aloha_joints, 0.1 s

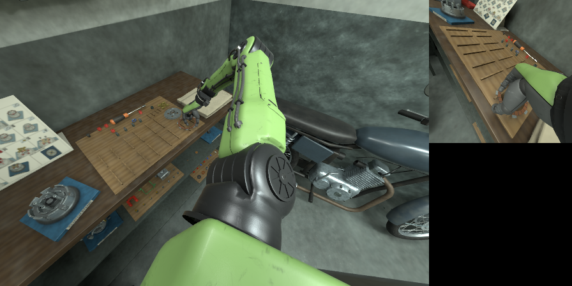R joints -52 105 72 36 99, 425 -531 65, -7 18 -98, 96 27 -2, 21, tips 15 20 125, 15 69 126, 6 44 74, -10 40 66. Torso joints 720. Base. Head -66 52. Camera 81 -69 618, 25 -56 -79, -91 -41 0
[-0.907, 1.834, 1.262, 0.629, 1.731, 0.22, 0.015, 0.020, 0.125, 0.015, 0.069, 0.126, 0.006, 0.044, 0.074, -0.010, 0.040, 0.066, 0.720, 0.000, 0.000, 0.000, -1.153, 0.909]

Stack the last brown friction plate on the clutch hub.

[-0.897, 1.805, 1.281, 0.538, 1.834, 0.18, 0.015, 0.022, 0.124, 0.015, 0.066, 0.125, 0.006, 0.044, 0.074, -0.010, 0.040, 0.065, 0.720, 0.000, 0.000, 0.000, -1.152, 0.909]
